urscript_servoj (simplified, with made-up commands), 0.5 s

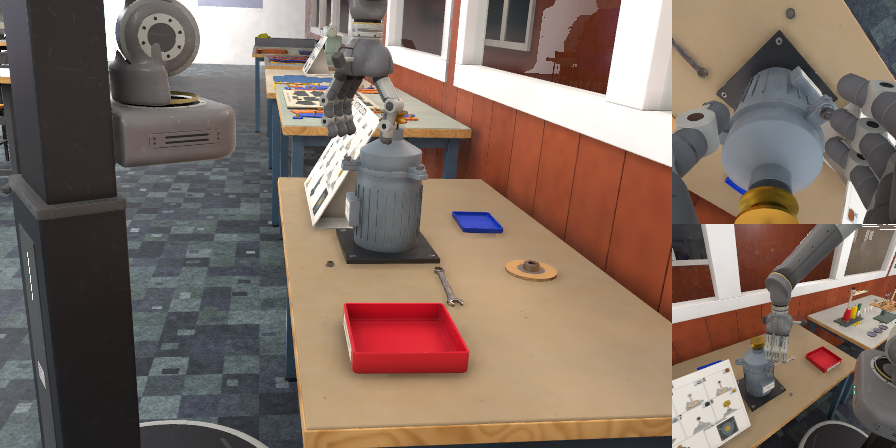R joints 14 12 13 126 -17 49 -117, 470 -11 275, 0 0 -100, -28 96 0, 84, tips 0 -58 176, 30 51 179, 0 50 178, -30 50 178. Torso joints 762. Base. Camera -317 -1035 488, 55 77 -31, 82 -57 4
servoj([0.2381, 0.2135, 0.2271, 2.2024, -0.2958, 0.8548, -2.0391])
rq_move(114)
set_thumb([0.000, -0.058, 0.176])
set_index([0.030, 0.051, 0.179])
set_middle([0.000, 0.050, 0.178])
set_ring([-0.030, 0.050, 0.178])
set_torso([0.762])
set_base([0.000, 0.000, 0.0000])

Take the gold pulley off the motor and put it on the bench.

servoj([0.1980, 0.3089, 0.2344, 1.9237, -0.3790, 1.0778, -2.0641])
rq_move(122)
set_thumb([0.000, -0.052, 0.176])
set_index([0.030, 0.050, 0.177])
set_middle([0.000, 0.051, 0.178])
set_ring([-0.030, 0.051, 0.178])
set_base([0.000, 0.000, -0.0001])
